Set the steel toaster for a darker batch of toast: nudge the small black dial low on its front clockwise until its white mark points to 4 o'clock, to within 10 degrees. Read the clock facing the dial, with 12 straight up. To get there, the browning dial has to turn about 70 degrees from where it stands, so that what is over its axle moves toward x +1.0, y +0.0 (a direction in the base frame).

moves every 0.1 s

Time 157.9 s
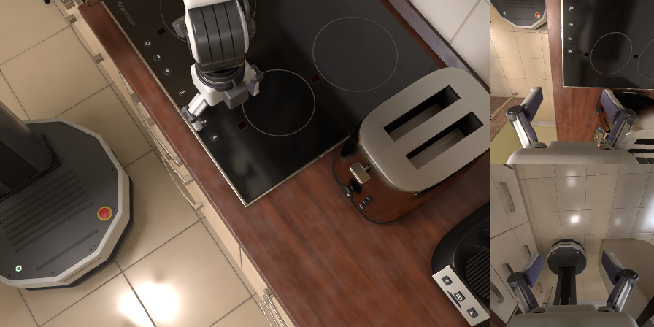C571 R402724209500600500418500443096e356625257 L489695341500600500582500557096e464614411

R498499501 L498499501500500500496
L501503497502501498500
L505509491504503495492
L509516484507505492500
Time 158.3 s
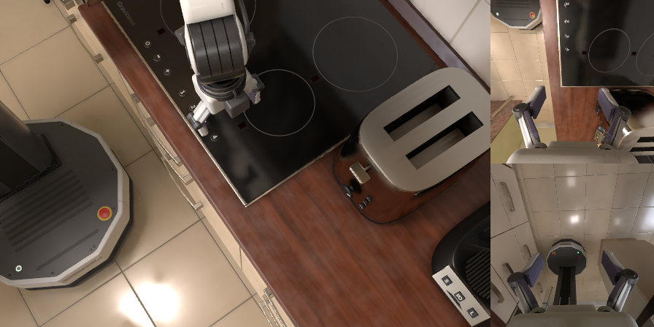C571 R402723210500600500418500443096e356625257 L490697339503600503583496555088e464610405

L513521478509508490497
R499500499 L515523476510509489500
L516523477511509488496
L516522479511509487500
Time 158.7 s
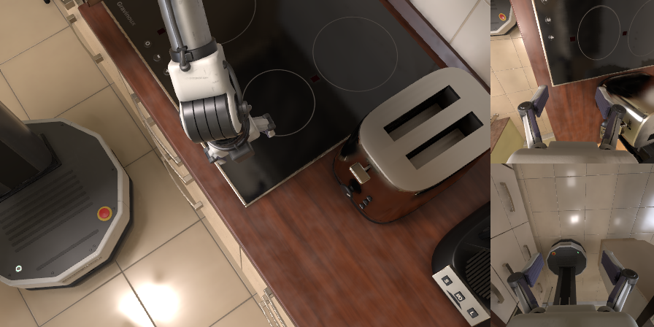C571 R402724209500600500418500443096e356625257 L498709328521596519587472540081e462602375

L516521480510510487497
L515519482510510488500
L515518483510509488496
L516518484511509487500
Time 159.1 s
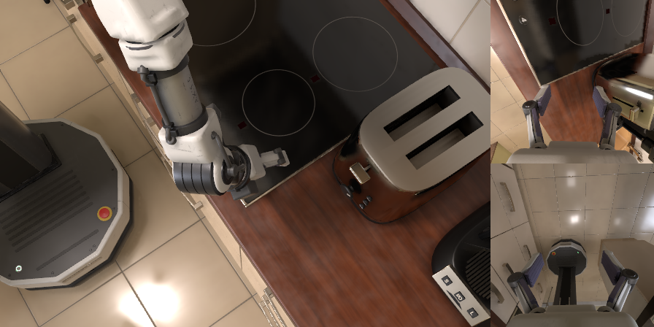C571 R402724209500600500418500443096e356625257 L505718320540586530585452523073e459607349

L516516485511509487496
L515515487511509488500
L515513488511509488497
L515512490511510487500
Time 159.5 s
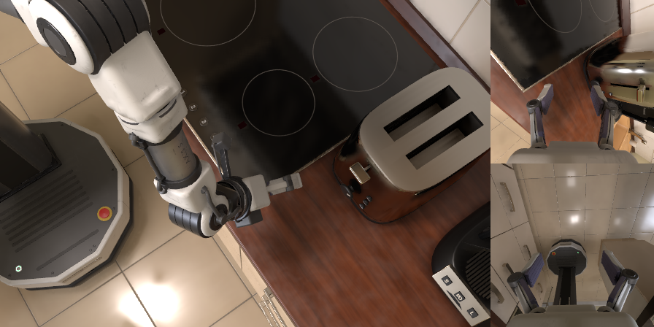C571 R402724209500600500418500443096e356625257 L512724314559572537577436502066e456617332

R498499501 L515511491511510487496
L515510493511509488500
L515509494511509488496
L515507495511510487500
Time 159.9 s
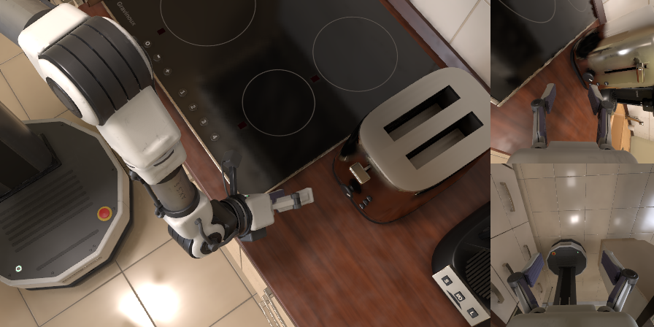C571 R402724209500600500418500443096e356625257 L519729311575554538564426481058e456629322

L514506497511510487500
L514505498511509487500
L514504500511509487500
L513503501510509488500
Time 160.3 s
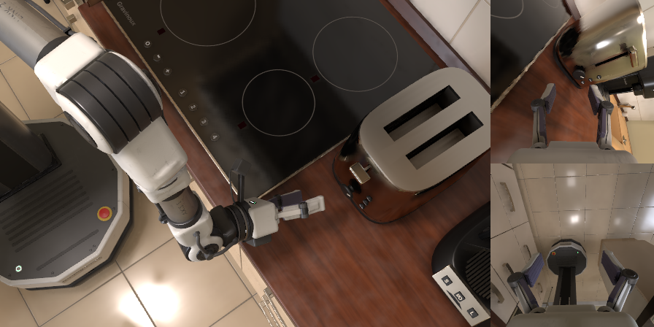C571 R402724209500600500418500443096e356625257 L526732310588534535546421461058e457640318

L511501501509508490500
L508500502507506492500
L505500502505504494500
L502499502503502496500
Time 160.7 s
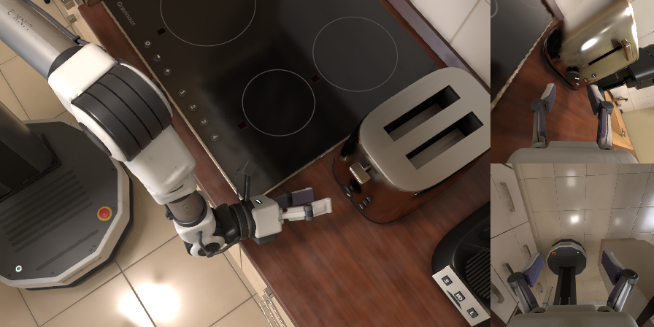C571 R402724209500600500418500443096e356625257 L529733311593522530535421450058e459648318

hold
hold
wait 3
L498497501
hold
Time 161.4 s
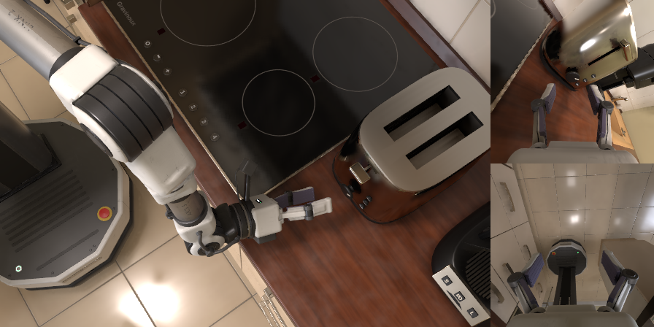C571 R402724209500600500418500443096e356625257 L529733311593521530534421450058e459648318

hold
hold
L508500504500501500497
L518503508500501500493
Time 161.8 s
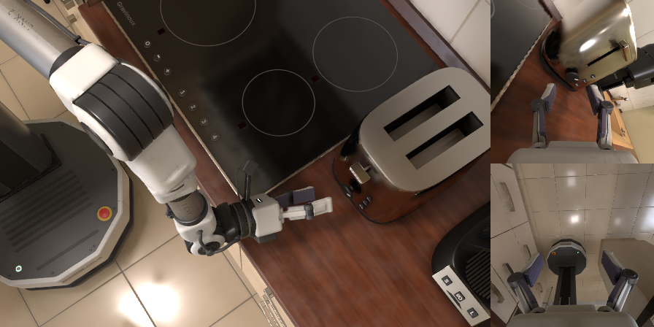C571 R402724209500600500418500443096e356625257 L531733312593521530534421449055e460648319

L523504510500501500500
L523504509500501500497
L517503506
L510501504
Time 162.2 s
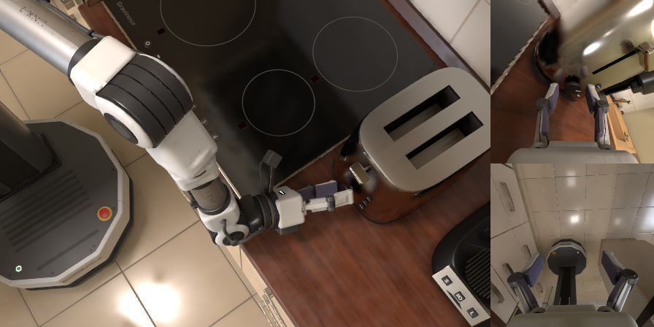C571 R402724209500600500418500443096e356625257 L541735315593521529533421449048e465652324

L504499502
hold
hold
L498499501500500500474
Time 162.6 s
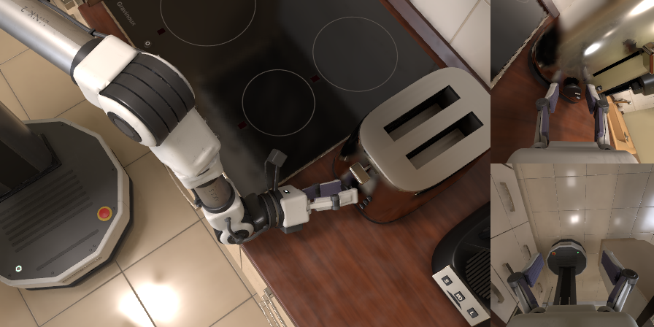C571 R402724209500600500418500443096e356625257 L542735316594521529533421449048e465653325

hold
hold
hold
hold
hold
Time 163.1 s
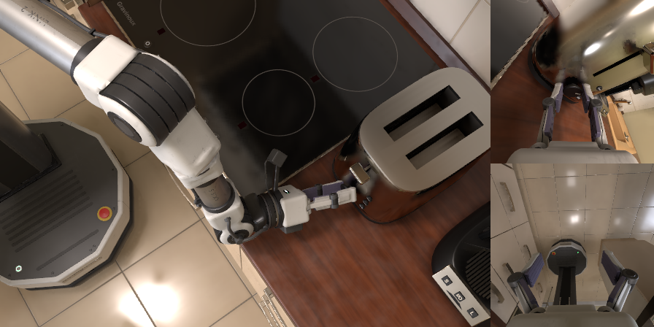C571 R402724209500600500418500443096e356625257 L542735316594521529533421449033e465653325

L499499500505499503500
L499499500510499506500
L499499500513500509500
L499499500515500510500
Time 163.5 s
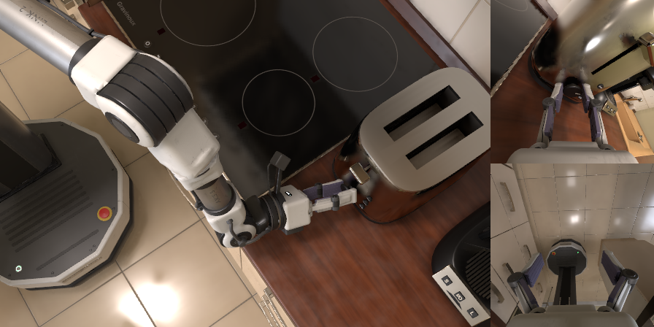C571 R402724209500600500418500443096e356625257 L542735315592524532539431440033e465652324

L499499501516500511500
L499499501516500511500
L499499501516499511500
L499500501516499511500
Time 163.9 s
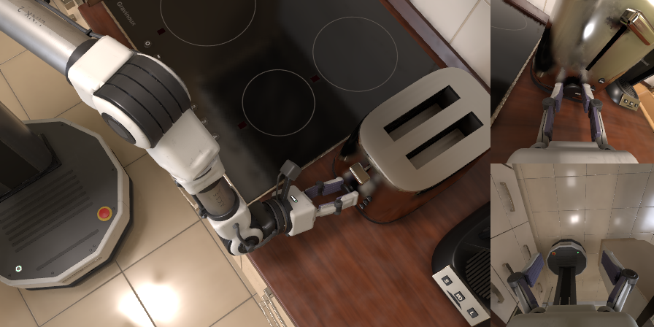C571 R402724209500600500418500443096e356625257 L542735315587530539548454425033e464651323

L498500501516499512500
L498500501516499512500
L498500501516499511500
L498500501517499511500
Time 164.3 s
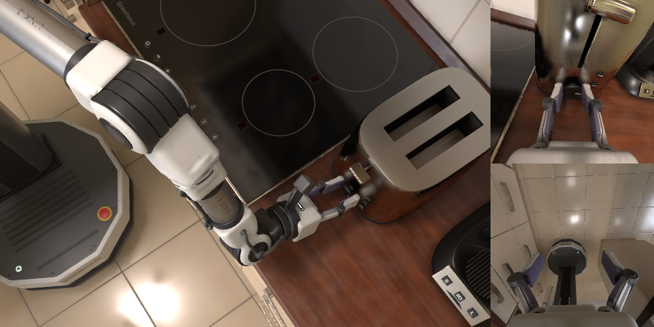C571 R402724209500600500418500443096e356625257 L542735315582533546554482418033e463653322

L498500501517499511500
L498500502516499511500
L498500502516499511500
L498500502516499511500
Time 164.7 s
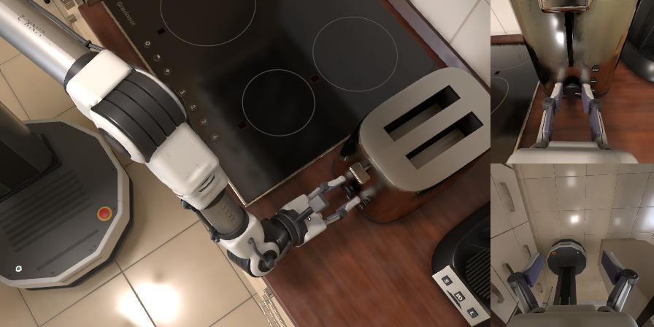C571 R402724209500600500418500443096e356625257 L543735315577534555554512417033e462656320

L498500502514499509500
L498500502511499507500
L497500502506499504500
hold
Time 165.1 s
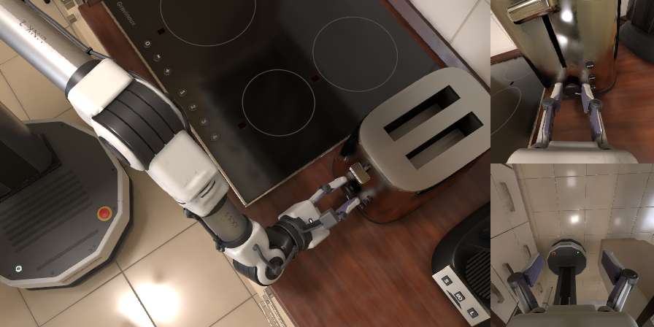C571 R402724209500600500418500443096e356625257 L543735314573533560552530420033e461660319

hold
L498498501500500500500
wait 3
L498498501500500500510
L498498501500500500508
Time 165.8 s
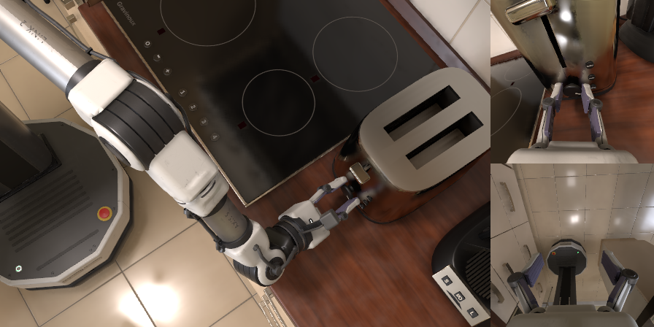C571 R402724209500600500418500443096e356625257 L543735314573533560552531420037e461660319

hold
hold
hold
L494497498
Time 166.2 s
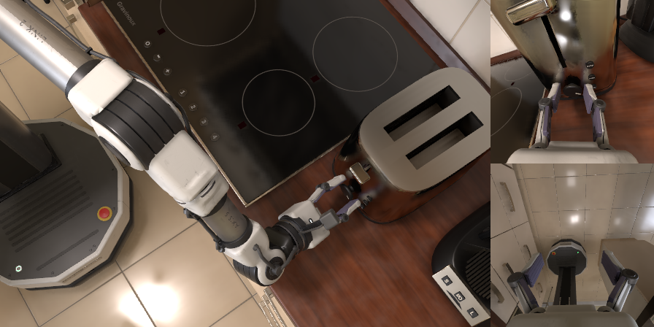C571 R402724209500600500418500443096e356625257 L543735314573533560552531420041e461660319

L488496495500499499500
L480492490
L473488486500500500520
L467485484
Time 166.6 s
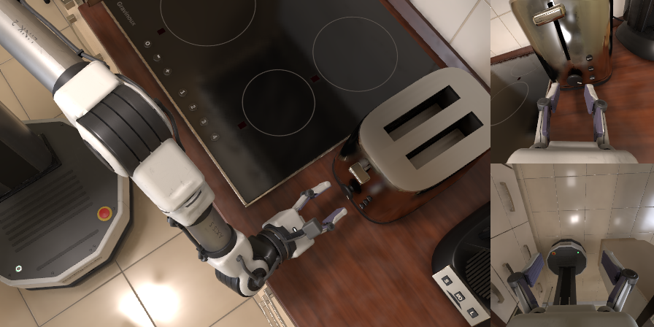C571 R402724209500600500418500443096e356625257 L534732309573532560552531420052e458656316

L463484483500500500536
L467486487
L475490491
L486494496
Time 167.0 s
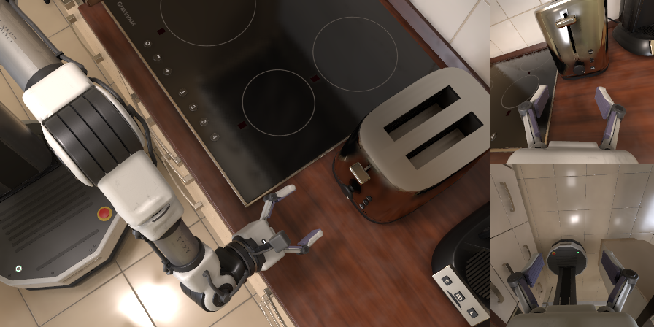C571 R402724209500600500418500443096e356625257 L522727304573532560552531420080e451647310

hold
hold
hold
hold
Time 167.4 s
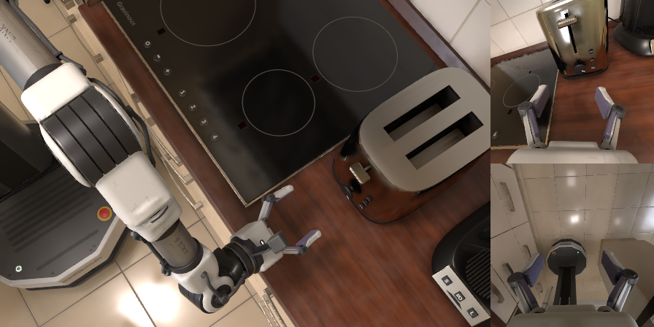C571 R402724209500600500418500443096e356625257 L522727304573532560552531420080e451647310

hold
hold
hold
hold
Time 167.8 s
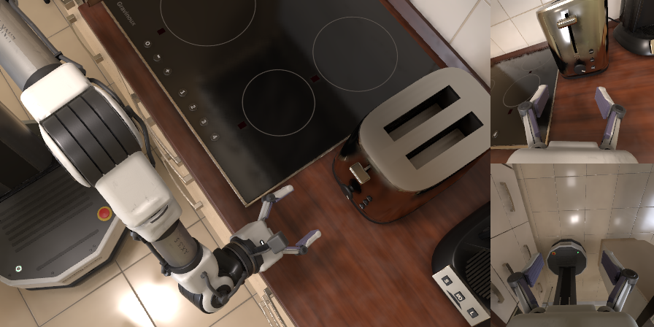C571 R402724209500600500418500443096e356625257 L522727304573532560552531421080e451647310

hold
hold
hold
hold
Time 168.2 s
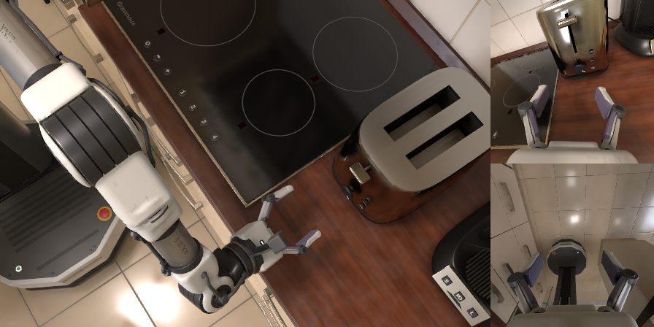C571 R402724209500600500418500443096e356625257 L522727304573532560552531421080e451647310

done
